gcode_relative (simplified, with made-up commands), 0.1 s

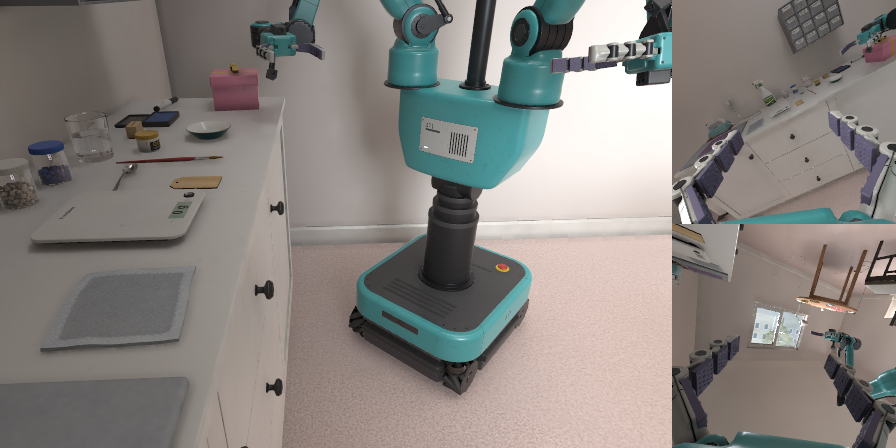R 463 -218 414, 35 93 -10, -94 35 -3, 116. L 426 370 452, 67 -74 -7, -73 -63 -27, 116. Camera 1230 602 561, -65 -60 -47, -67 74 -1

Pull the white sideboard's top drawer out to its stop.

T1 G91 G1 X0.1 Y0.0 Z0.4
T2 G91 G1 X0.0 Y0.1 Z-6.7
